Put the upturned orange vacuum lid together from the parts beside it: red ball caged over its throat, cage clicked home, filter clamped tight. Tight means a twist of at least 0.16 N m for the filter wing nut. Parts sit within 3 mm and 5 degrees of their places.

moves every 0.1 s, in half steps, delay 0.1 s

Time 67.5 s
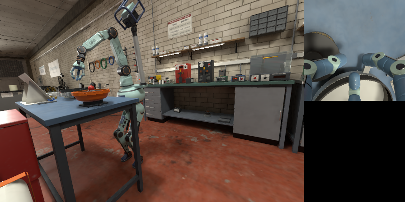C510 R338489523483594471401485507026t500479647i518510647m482510646e407383585

R421502574504520505500
R421504574504520505500
R423504572503518503500
R423504572505518503500
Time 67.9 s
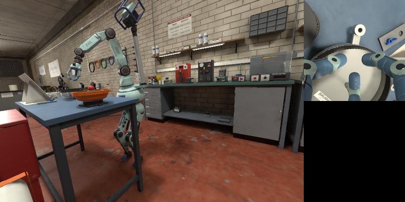C510 R319490541477594475404482523026t500479647i518510647m482510646e400384585

R421504574505520505500
R425504571507520502500
R423504572508518498500
R422506570509516493500
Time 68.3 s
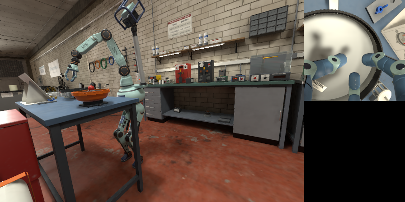C510 R303490555474595482408481534026t500479647i518510647m482510646e393386586

R422508570509516489500
R421508572511516487500
R421508572510516483500
R421510572509514481500
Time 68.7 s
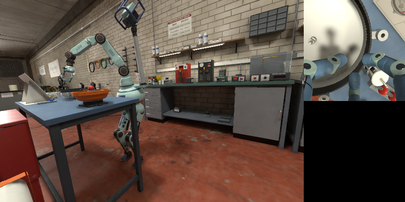C510 R286492571481598491411487544026t500479647i518511647m482510646e378393587

R422514570507512481500
R422516570507512481500
R429516564506510484500
R437518557505508488500
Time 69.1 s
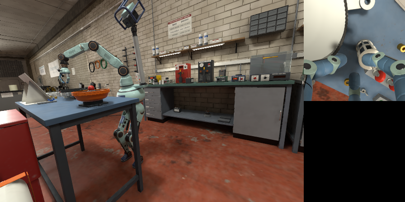C510 R269495586496600498414498551026t500479647i518511647m482511646e358408591

R454520542503506495500
R472520525
R487512512500502500500
hold
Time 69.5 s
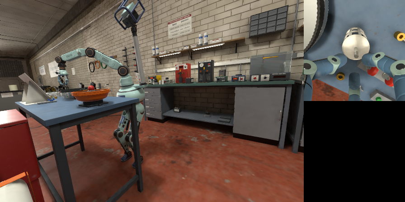C510 R260499594500600499416501555026t500479647i518511647m482511646e346422596

hold
hold
hold
R499512496t500501500i499500500
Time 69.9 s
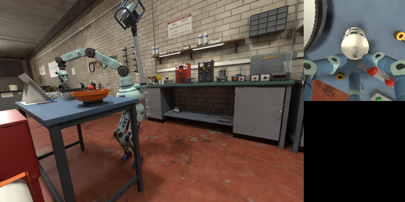C510 R260499594500600499416501555026t500479647i518511647m482511646e345423596

R498526492t500504498i495497498m504498498
R496534495502500501500t500503500i497498500m502498501
R499536498t500503499i496498499m503498499
R500532500500500500500t500505498i494497497m506496497
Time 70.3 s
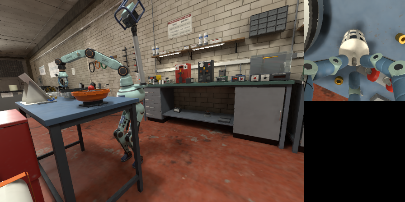C510 R260505593500600500416500555020t500482646i515509646m484509646e344424595

R500528500t500501500i498499500m502499500
R500520500t500503499i496497498m504498498
R500512500t500501501i500500502m500500502
R500506500t500502501i499499502m501499502
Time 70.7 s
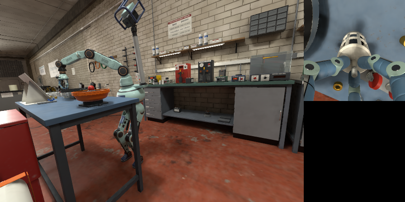C510 R260510593500600500416500555012t500485645i512507645m488507645e344426595

Rt500502501i499500502
Rt500503501i497498501m503498501
R500500500t500504500i496498500m505498500
Rt500504500i495497500m505497500
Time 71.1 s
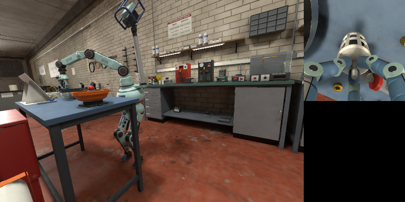C510 R260510593500600500416500555008t500487646i510506647m489506647e343426595

Rt500505500i495497500m505497500
Rt500501499i497498498m503498498
R500492500t500505497i492496495m508495495
R500480500t500508495i487493491m513493491
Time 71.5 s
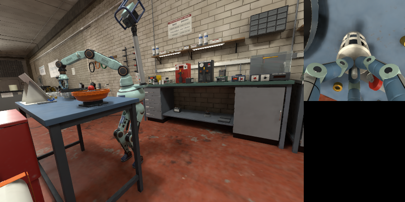C510 R260510593500600500416500555005t500489647i509505648m491505648e343426595

R500460500500496500500t500511494i486492490m515492490
R500444500500494500500i486493491
R500422500500490500500
R500404500500484500500m514493491
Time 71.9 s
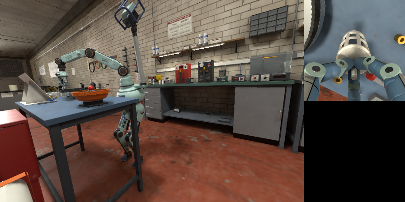C510 R260497593500600500414500551003t500490646i508504646m492504647e345423595

R505398496500482500500i487493492
R513400486500480500500
R536418465499478498500
R556438442499476498500
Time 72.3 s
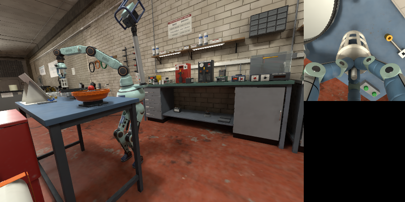C510 R262478591499600500408500539003t500490646i508504646m492504646e348419595

R568458431502474499500
R574470425502474499500
R574478425499474498500
R574482425499472498500
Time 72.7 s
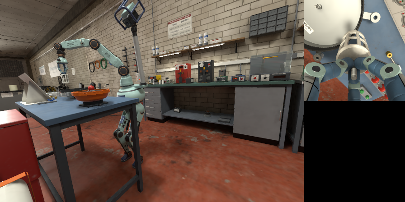C510 R278470576500600500402499520003t500490646i508504646m492504646e362405588

R574486423499470498500
R577488420500468500500
R576490422500468500500
R578490422499468498500
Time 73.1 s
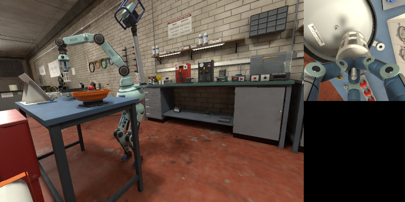C510 R297466557499600501400499494003t500490646i508504646m492504646e379393582

R576492422499468498500
R576494422499468498500
R578496422499466498500
R579496421498466499500
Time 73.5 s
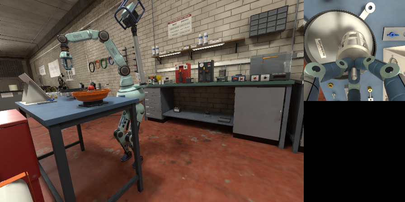C510 R314465540499600501405500469003t500490646i508504646m492504646e390389579

R576498422498466499500
R578498422499466498500
R576500422499468498500
R576500422499468498500
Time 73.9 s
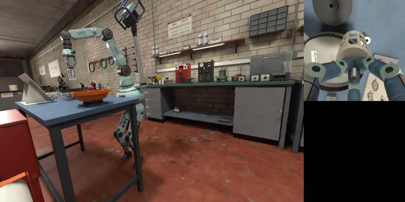C510 R329465526499600501414500449003t500490646i508504646m492504646e396387578

R578502422499468498500
R576502422499468498500
R576502422498468499500
R578504422498470499500
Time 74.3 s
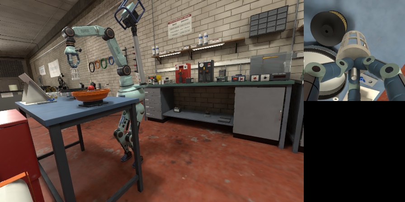C510 R346465509500600501430500429002t500490646i508504646m492504646e400387575

R578504422499470498500
R578506422499470498500
R576506422498472501500
R576508424498474501500i487494492
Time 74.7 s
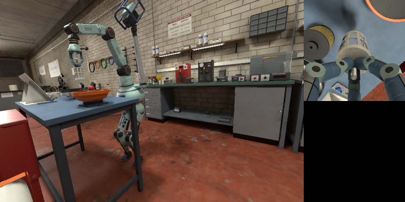C510 R364466492500600501448500415002t500490646i508504646m492504646e403389568

R576508424499476498500
R576510422499476498500
R574512425498478499500
R575514427498480499500
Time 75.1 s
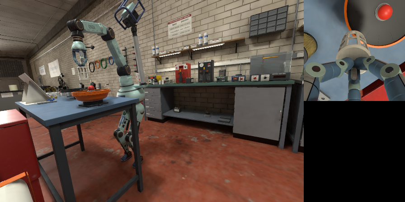C510 R381468475500600501465501406003t500490646i508504646m492504646e405393558

R570518430499482498500
R561520437499486498500
R545520454498490501500
R529520471498494501500
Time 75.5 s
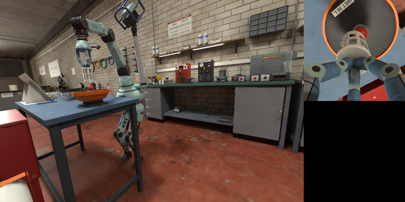C510 R396473460500600501477500403003t500490646i508504646m492504646e410401545

R515512487
hold
hold
R498516501
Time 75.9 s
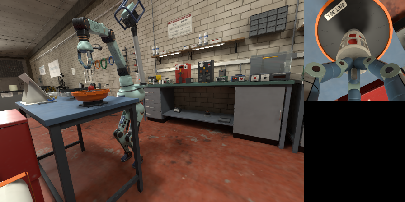C510 R398474458500600500478500402003t500490646i508504646m492504646e410402543

R498534501498500501500
R500542500
R500540500
R500534500
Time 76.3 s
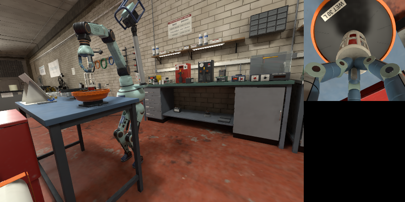C510 R398481458500600499478499402003t500490646i508504646m492504646e410402543

R498528501
R498522501
R500518500
R500516500
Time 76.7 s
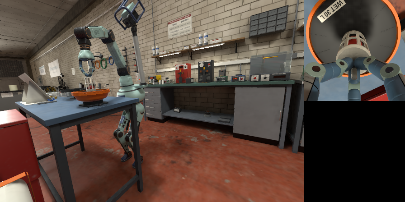C510 R398487458500600499478499402003t500490646i508504646m492504646e410403542

R500518500
R500522500i487494492m513492492
R499526498
R499528498i487492492
